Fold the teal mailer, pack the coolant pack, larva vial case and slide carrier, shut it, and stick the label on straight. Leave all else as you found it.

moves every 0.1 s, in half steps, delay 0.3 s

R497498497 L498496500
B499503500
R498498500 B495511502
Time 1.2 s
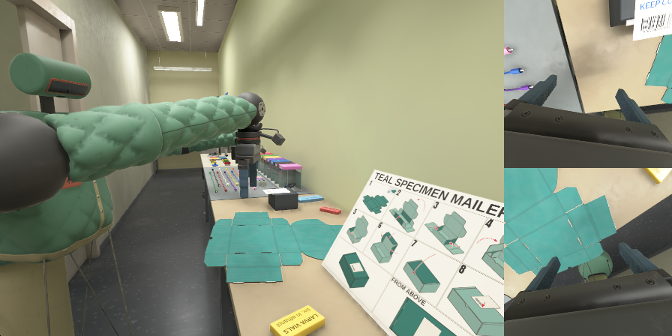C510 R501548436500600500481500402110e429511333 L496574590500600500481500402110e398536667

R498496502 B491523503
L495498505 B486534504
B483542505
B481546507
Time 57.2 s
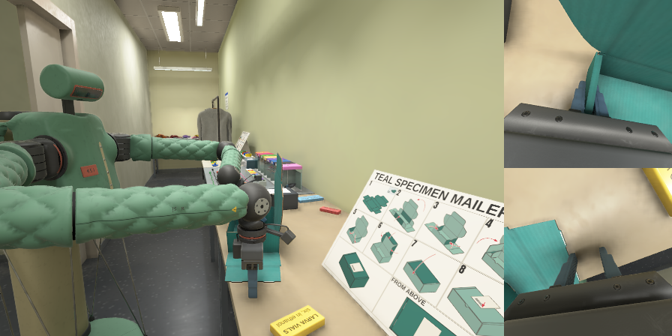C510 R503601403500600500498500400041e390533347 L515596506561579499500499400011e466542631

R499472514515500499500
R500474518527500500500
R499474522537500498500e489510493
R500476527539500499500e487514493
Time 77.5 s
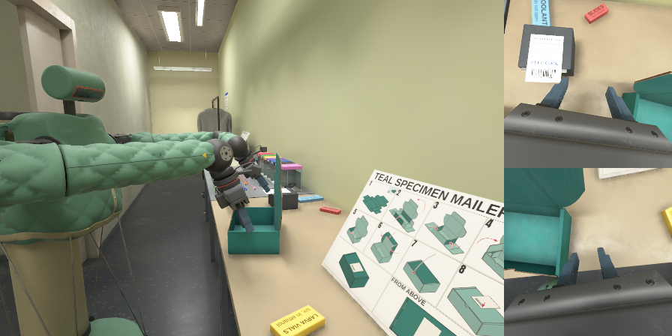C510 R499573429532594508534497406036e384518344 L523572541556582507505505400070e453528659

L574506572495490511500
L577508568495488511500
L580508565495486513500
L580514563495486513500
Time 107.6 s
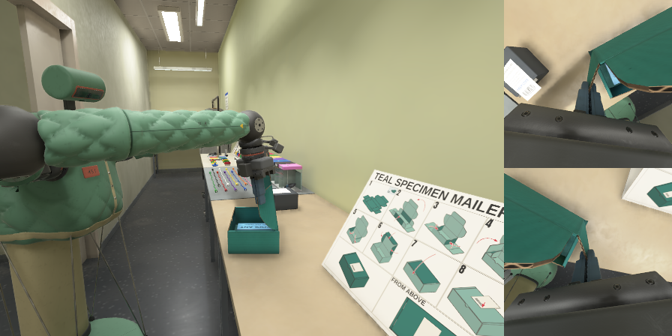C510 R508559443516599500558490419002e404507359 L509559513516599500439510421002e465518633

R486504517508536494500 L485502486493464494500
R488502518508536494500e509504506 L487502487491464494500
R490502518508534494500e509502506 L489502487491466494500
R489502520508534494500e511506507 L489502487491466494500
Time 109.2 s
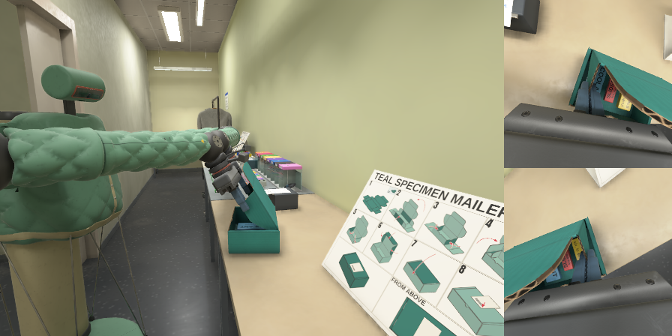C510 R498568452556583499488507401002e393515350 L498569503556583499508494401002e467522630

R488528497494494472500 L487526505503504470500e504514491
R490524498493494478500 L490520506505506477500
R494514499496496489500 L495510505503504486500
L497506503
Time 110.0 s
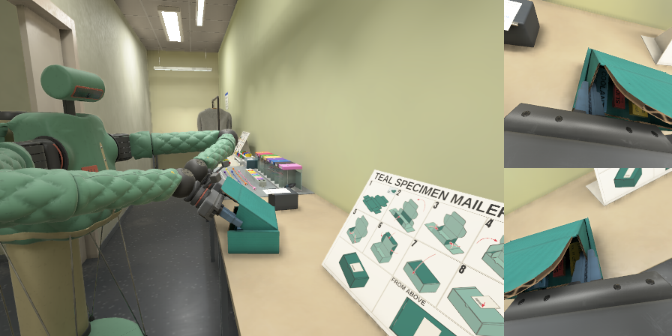C510 R494578452581559498495504400002e387525345 L495578504581559499501496400002e468525628

hold
R498500502500500502540
R498500502500500502540
R498500502500500502540
R500496502500500502540
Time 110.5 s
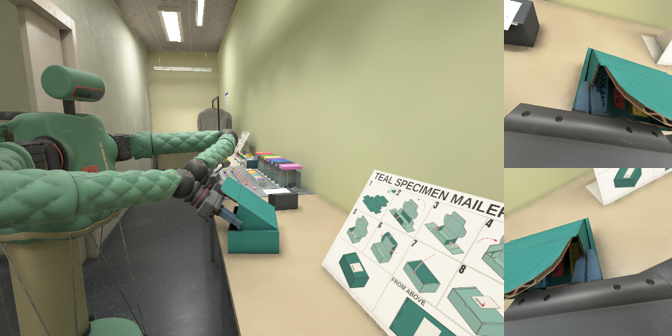C510 R494578452581558498495505400002e387526345 L495579504581559499501496400002e468525628

R500494502500500500540
R500496502500500500540
R498498502500500500540
R498496502500498500532
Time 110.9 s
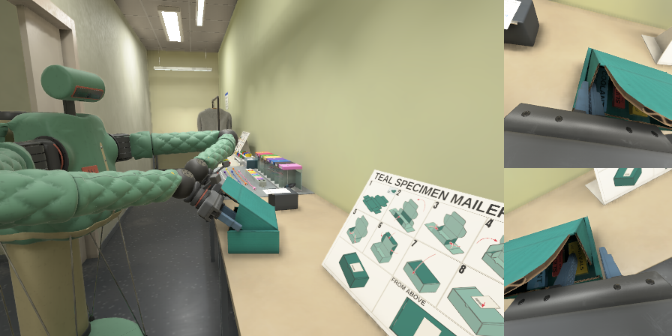C510 R494578452581559498495504400044e387526345 L495579504580560498501496400002e468525628

hold
hold
R482484498498500502500
R451462489497500503500
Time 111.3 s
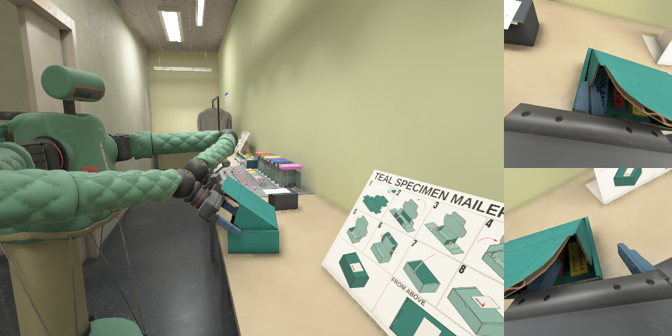C510 R494578451581559499495505400108e386526345 L495579504580560498501496400002e468525628

R443454461498498510500
R462468424496496518500e420474464
R497480405496492526500
R521480415497488530500
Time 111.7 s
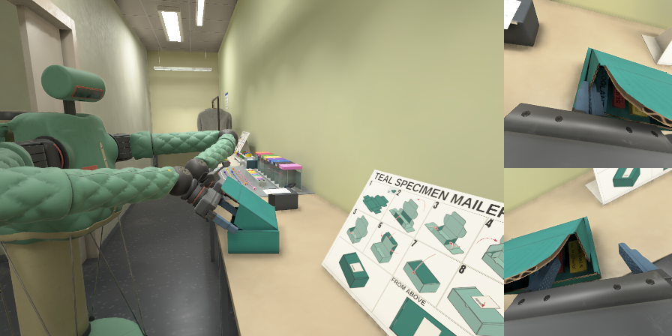C510 R488574450580560498495503400108e379523341 L495579504580560498501496400002e468525628

R544470440499482533500
R561462473501478531500
R567460501503474531500
R564464514503474531500e576464537
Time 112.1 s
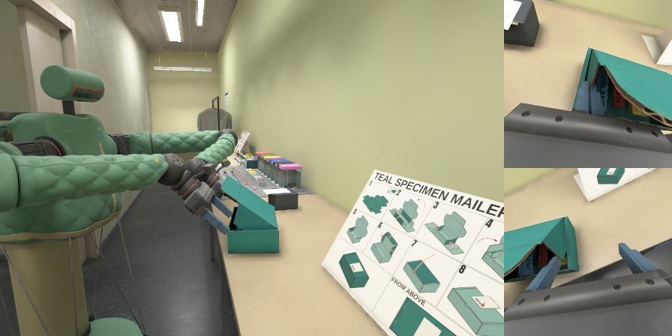C510 R489570432567574502502501400108e368518337 L495578504580560498501496400002e468525628

R557470527504474530500
R545482545504474530500
R536496561504474530500
R529506574504474530500
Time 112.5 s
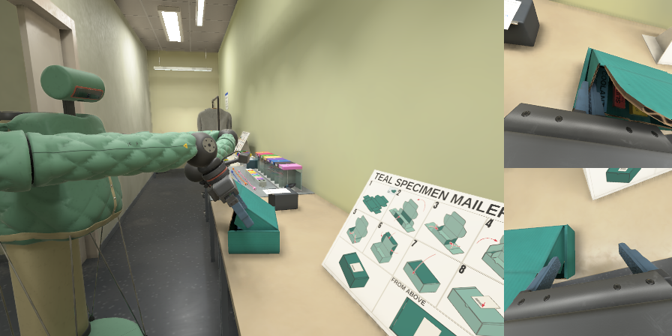C510 R503563431548587514519506402108e381510344 L495579504580560499501496400002e468525628

R523510581504476530500e598502565
R522510585504474530500e602502574
R521510582504474530500e599508578
R522510583504474530500e600514584
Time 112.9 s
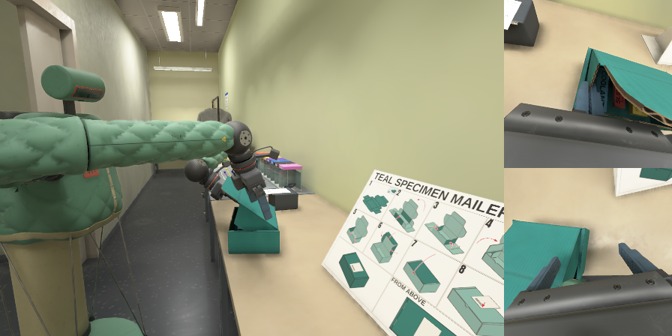C510 R510563444524594524536514408108e399509355 L495579504580560498501496400002e468525628

R523510581504476530500e597518589
R522508583504474530500e597522598
R521508581504474530500e590524600
R519510580504474530500
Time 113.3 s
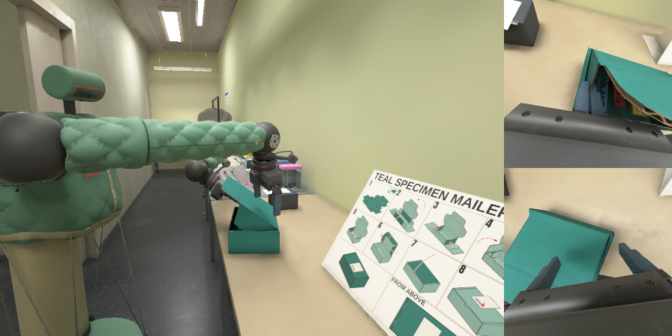C510 R515566461499596529548526416108e417510370 L495579504580560498501496400002e468525628

R511522568503480523500
R501542543501488515500
R487550520501494506500
R485538505e511524513
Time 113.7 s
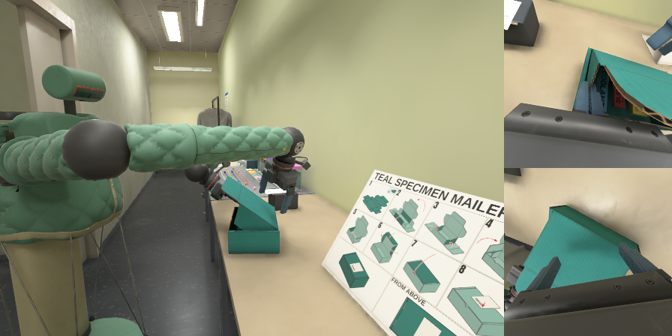C510 R520568475475592529555538425108e430512385 L495579504580560498501496400002e468525628

R486520499500500500500e506516508
Re508514510
R494502501
hold
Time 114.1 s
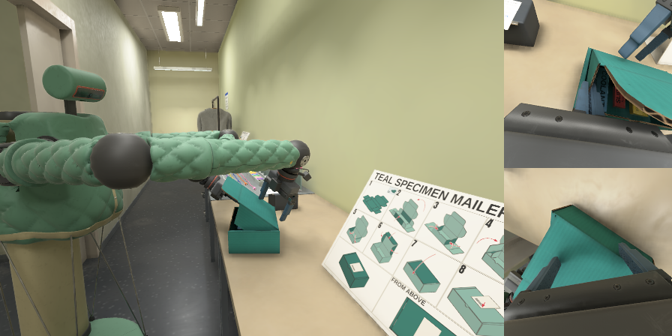C510 R519577481467590528556543429108e434518390 L495579504580560499501496400002e468525628

hold
L500494502498500498540
L500494502498500498540
L500494500500498498540
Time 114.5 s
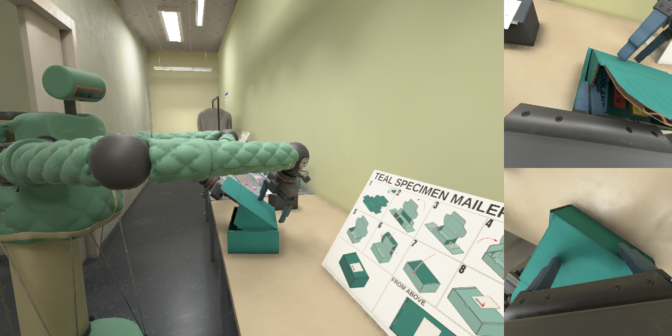C510 R518578481467590529556543429108e434518390 L495579504580560498501496400002e468525628

L498498500500500498525
hold
hold
L480482500500498500500
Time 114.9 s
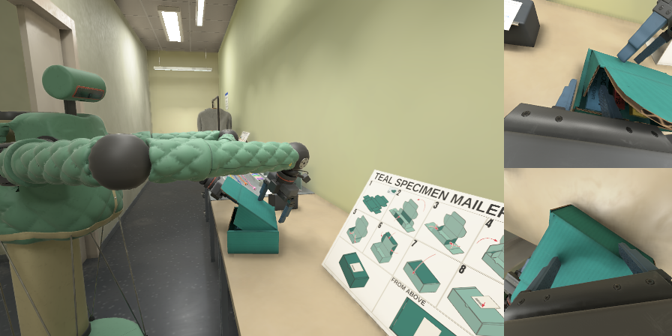C510 R518578481467590529556543429108e434518390 L495578504581559498501496400046e468525628

L445460498500498502500e503484486
L420440490502500509500e505472477
L415432477504502517500e508466465
R496504499 L422432466505504524500
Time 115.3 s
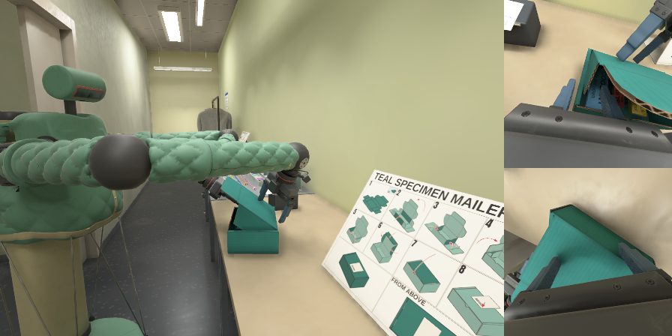C510 R518578481467590529556543429108e434518390 L491575504580559499502496400046e468523627

R498510500 L422434462505504526500
R498512500 L438446464504504530500
L462466467503502533500
L486488470502500537500e506510481
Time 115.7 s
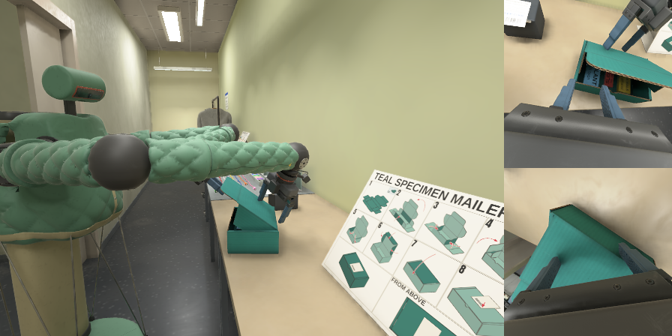C510 R518578481467590529556543429109e434519390 L474562498571570499500499400046e470516619

L496498472501500539500
L500500473500500537500
L500502473500500537500
L500500473500500539500
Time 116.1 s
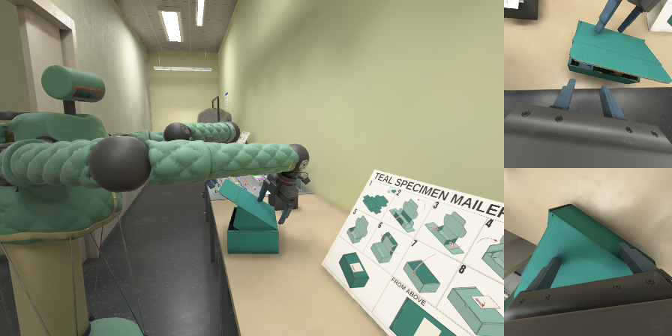C510 R518579481466590529556544430109e435520390 L469558492551586500499500400046e471515613

L499500475500500537500
L499498475500500537500
L498500473502500537500
L498498473502500537500e507532469
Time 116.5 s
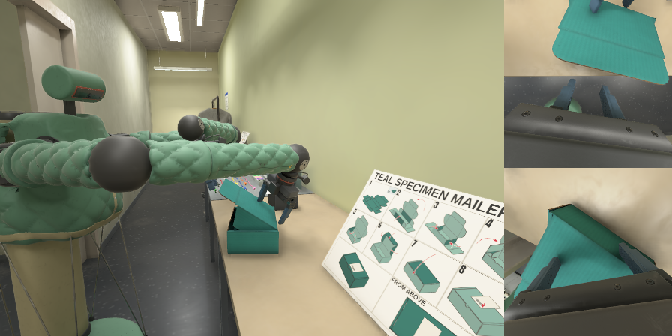C510 R518579481466589529556544430109e435520390 L470558486526597500499500400046e472521609

Re510508512 L498498473500500537500e507530471
L499498475500500537500e505522470
L499496475500500537500e504504474
L498494481500500529500e502492482
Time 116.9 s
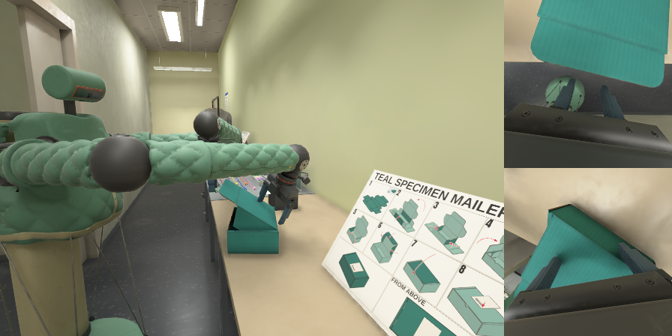C510 R518579481466590529556544430109e435519390 L470559480499600500499500400046e474526603

L498494489499500514500e501494486
hold
hold
hold
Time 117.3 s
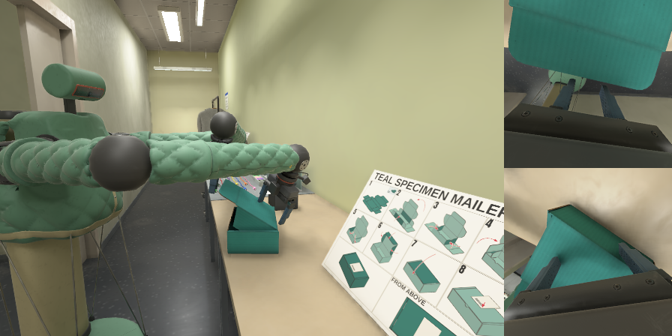C510 R518579481466590529556544430109e435520390 L470559476479598501499500400046e474525600

hold
hold
L499498504
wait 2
L498498502
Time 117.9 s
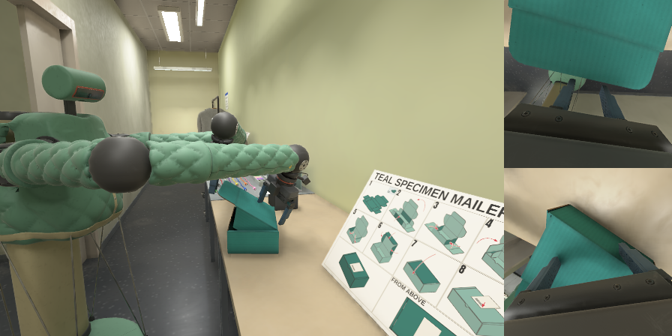C510 R518579481467590528556543429109e434520390 L470558476479598500499500400046e474524600

hold
L500498502
L511492505500502500500
L521490505
L524492503
L516500503
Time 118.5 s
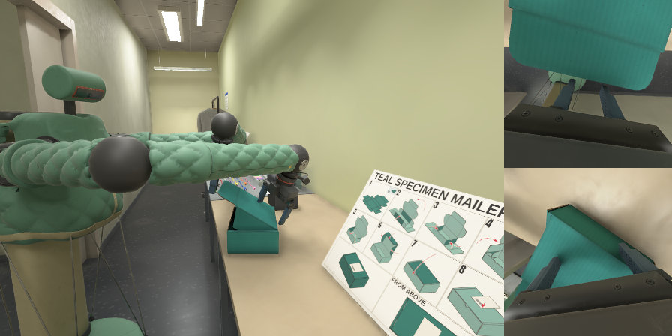C510 R518579481467590528556543429109e434520390 L470559476479598500499500400046e474524600

L502514502
L493532505500500500500
L491542504
L495540505
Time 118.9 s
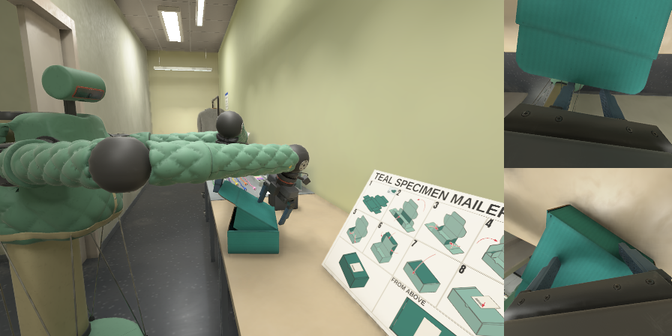C510 R518579481467590528556543429108e434520390 L474558476479598500498500400047e474525600

L499540504499500496500
R495498503 L505544503500500492500
L511546505501500488500
L516542503501500488500e500512500
